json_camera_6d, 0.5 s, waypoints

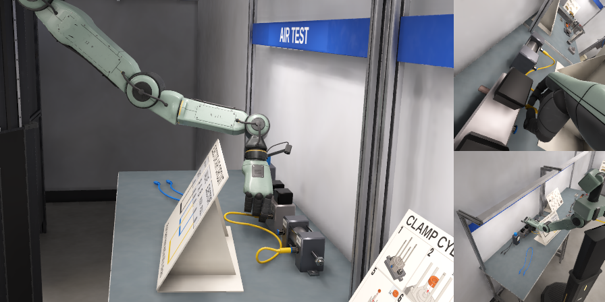R 93 192 1595, -8 92 39, 3 40 -92, 0, tips 19 46 128, 25 69 131, 8 55 75, -14 52 67. Base. Camera 565, 3 -98 -21
{"arm": {"position": [0.093, 0.192, 1.595], "rotation": [0.997, 0.061, 0.054, 0.025, 0.396, -0.918], "gripper": 0.000, "thumb": [0.019, 0.046, 0.128], "index": [0.025, 0.069, 0.131], "middle": [0.008, 0.055, 0.075], "ring": [-0.014, 0.052, 0.067]}, "base": [0.000, 0.000, 0.000]}

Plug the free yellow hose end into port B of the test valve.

{"arm": {"position": [0.103, 0.189, 1.601], "rotation": [0.997, 0.051, 0.062, 0.040, 0.355, -0.934], "gripper": 0.000, "thumb": [0.026, 0.065, 0.116], "index": [0.029, 0.047, 0.116], "middle": [0.008, 0.054, 0.074], "ring": [-0.014, 0.052, 0.067]}, "base": [0.000, 0.000, 0.001]}
